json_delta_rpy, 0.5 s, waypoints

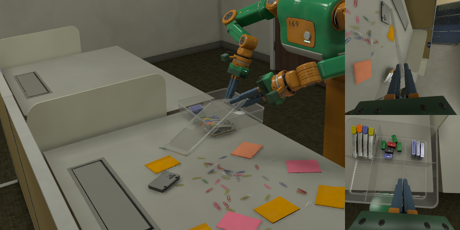R 309 -191 43, 44 -2 -90, -5 -100 0, 2. L 492 141 186, 48 -75 -46, 35 -31 88, 9. Camera 1131 1105 668, -38 -84 -40, -89 45 -10

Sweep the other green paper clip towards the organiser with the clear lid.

{"right": {"position": {"x": -0.5, "y": -0.4, "z": -2.7}, "rotation": {"roll": 0.1, "pitch": 0.4, "yaw": 0.0}, "grip": 0.05}, "left": {"position": {"x": 5.7, "y": -11.6, "z": -21.2}, "rotation": {"roll": 0.5, "pitch": 0.9, "yaw": 0.8}, "grip": 0.08}}
